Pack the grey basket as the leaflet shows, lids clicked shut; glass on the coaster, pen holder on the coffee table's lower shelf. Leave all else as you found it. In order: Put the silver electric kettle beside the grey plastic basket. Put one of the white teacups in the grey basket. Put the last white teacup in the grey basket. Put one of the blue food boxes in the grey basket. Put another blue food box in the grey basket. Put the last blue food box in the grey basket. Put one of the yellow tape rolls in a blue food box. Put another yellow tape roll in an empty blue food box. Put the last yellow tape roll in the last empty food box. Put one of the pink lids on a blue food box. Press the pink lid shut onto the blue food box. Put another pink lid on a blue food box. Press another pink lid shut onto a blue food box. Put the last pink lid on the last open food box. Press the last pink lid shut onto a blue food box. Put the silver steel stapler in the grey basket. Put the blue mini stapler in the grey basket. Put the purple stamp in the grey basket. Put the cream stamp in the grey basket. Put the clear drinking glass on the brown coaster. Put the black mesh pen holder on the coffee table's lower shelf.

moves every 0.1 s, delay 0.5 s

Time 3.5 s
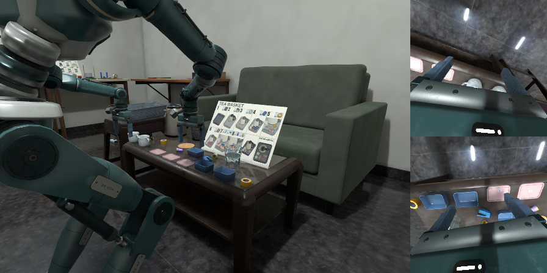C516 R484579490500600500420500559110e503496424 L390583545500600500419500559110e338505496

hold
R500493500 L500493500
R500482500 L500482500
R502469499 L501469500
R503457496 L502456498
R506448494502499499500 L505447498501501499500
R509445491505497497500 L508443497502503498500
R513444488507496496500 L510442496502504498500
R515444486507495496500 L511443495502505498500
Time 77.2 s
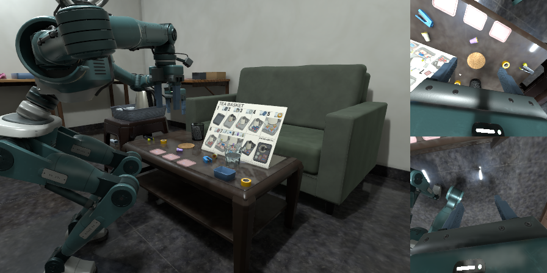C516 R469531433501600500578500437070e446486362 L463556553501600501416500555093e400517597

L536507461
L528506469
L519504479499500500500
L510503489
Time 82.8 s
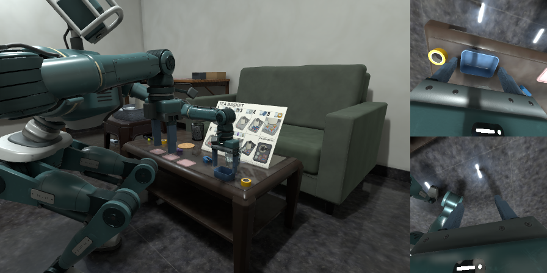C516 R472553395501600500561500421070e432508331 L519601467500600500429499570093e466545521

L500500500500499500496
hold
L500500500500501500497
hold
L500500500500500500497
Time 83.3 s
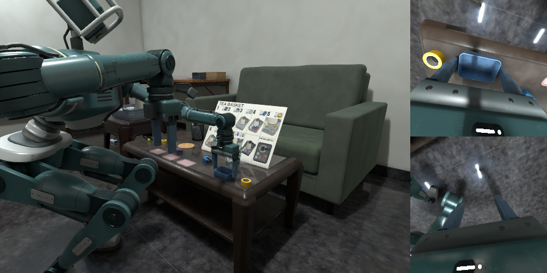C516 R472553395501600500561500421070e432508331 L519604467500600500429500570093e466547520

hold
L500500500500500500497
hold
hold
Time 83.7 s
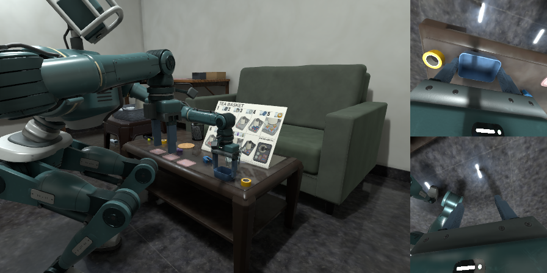C516 R472553395501600500561500421070e432508331 L519604467500600500429500570086e466547520

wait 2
L497491503500499500500
L492482508
L480479519500497500500e495500533
L466479529500494500500e489503546
L459478537500492500500
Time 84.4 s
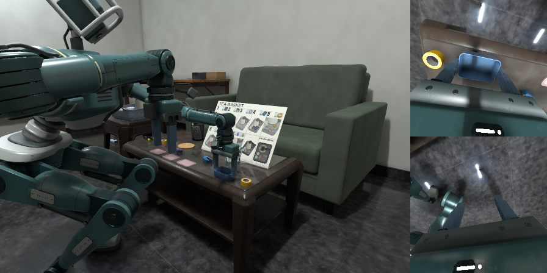C516 R472553395501600500561500421070e432508331 L519604467500600500429500570082e466547520

L457476541500491500500
L459476544500489501500e478490553
L461475546500488501500e477482553
L464474549500488501500e474474552
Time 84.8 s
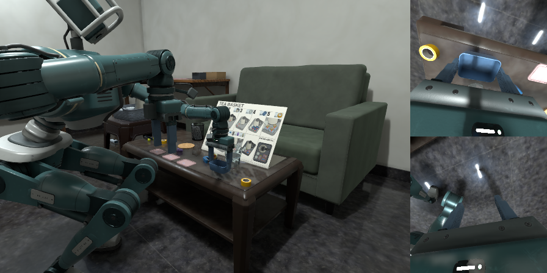C516 R472553395500600500561500421070e432508331 L512597473500600500426500567082e465546528

L467474551500487501500e469471550
L471473552500486501500e463472546
L475473554500486501500
L481473556500485501500
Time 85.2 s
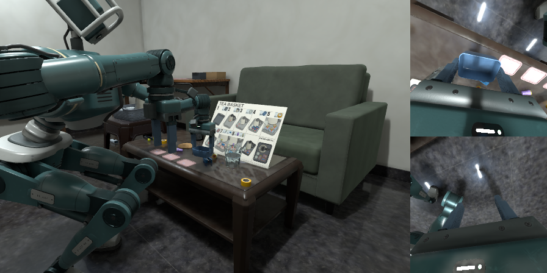C516 R472553395500600500561500421070e432508331 L494586491501600500417501556082e456546551

L486473557500485501500
L491473559500486501500
L495473559500486501500
L500474559500486501500
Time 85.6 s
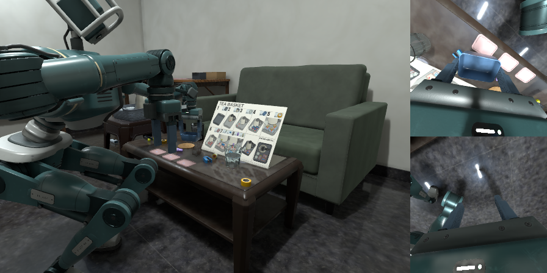C516 R472553395500600500561500421070e432508331 L481574513501600500408501538082e442534573

L504474559500487500500
L509475559501487500500
L513476559501488500500
L516477558500489500500
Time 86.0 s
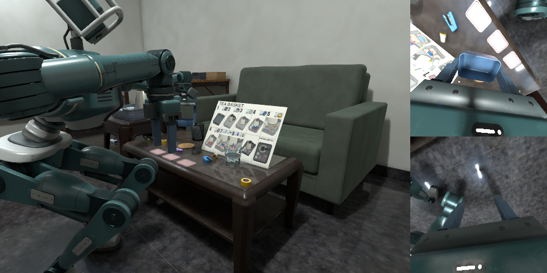C516 R472553395500600500561500421070e432508331 L475562539500600500401500517082e421521587

L517477558500490500500
L518480553501492500500
L517482547501493500500
L513487535501495500500
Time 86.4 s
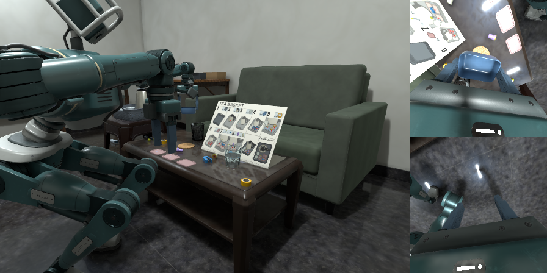C516 R472553395501600500561500421070e432508331 L478551565500600500400500497082e409511591

L509492523501497500500
L505496511
L502499503
hold
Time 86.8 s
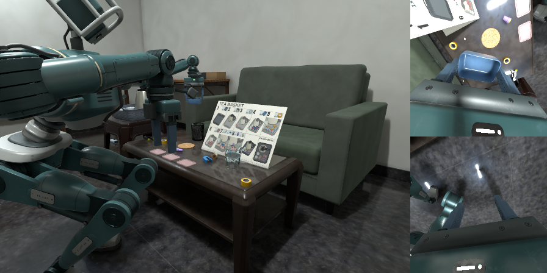C516 R472553395501600500561500421070e432508331 L485541590500600499402500482082e413513590

hold
hold
hold
L501500500
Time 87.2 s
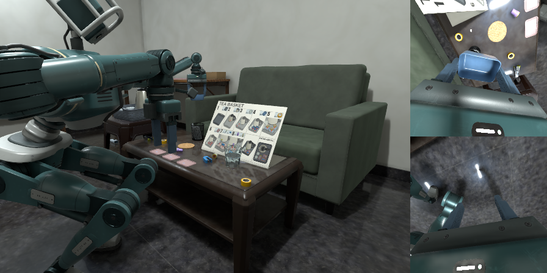C516 R472553395501600500561500421070e432508331 L488538598500600499402500478082e420514588

hold
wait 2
B499501503
B498504512
B495508526
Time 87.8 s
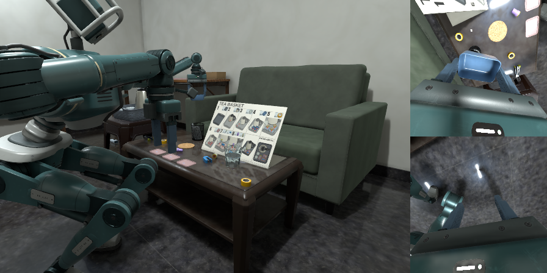C516 R472553395501600500561500421070e432508332 L488538598500600500402500479082e420514588

L500500500 B493511539
B490514550
B489517559
B487519566
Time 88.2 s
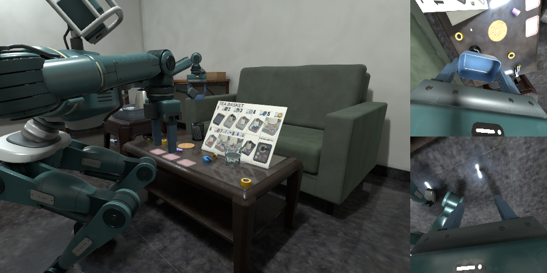C516 R472553395500600500561500421070e433508332 L487538599500600500402500478082e420514588

B486520570
B486521573
B486520573
B486520570
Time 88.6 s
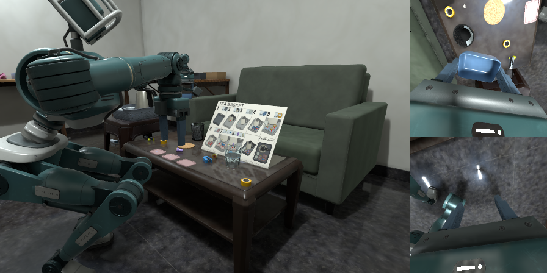C516 R476553413500600500571500430070e443508343 L464538617500600500406500465082e402514596

B487518565
B489516558
B491513548
B493511536
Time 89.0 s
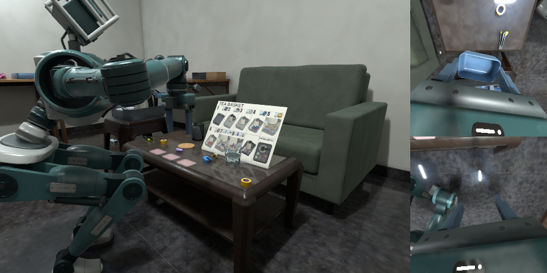C516 R477553443500600500585500447070e460508367 L421538640500600500416500446082e366514606

B496507524
B498503511
hold
hold
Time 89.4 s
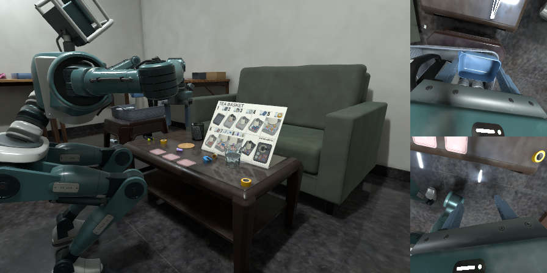C516 R472553469500600500593500464070e471508392 L380538651501600500428500431082e330514607

hold
hold
L496506507
L492512515
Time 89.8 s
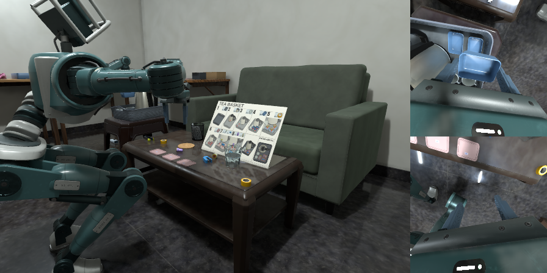C516 R470553477501600500595500470070e474508403 L366538653501600500432500426082e316514605

L487519523
L483524529
L482526531500499500500
L483523528
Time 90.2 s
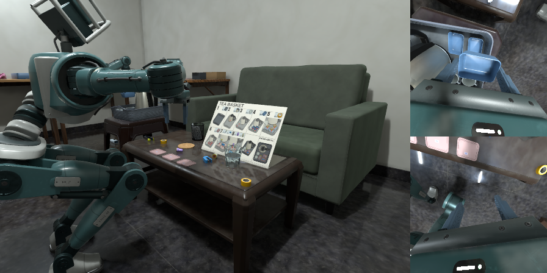C516 R470553477500600500595500470070e474508402 L366538653501600500432500427082e317514606

L487517522
L492512515
L497506508501500501500
hold
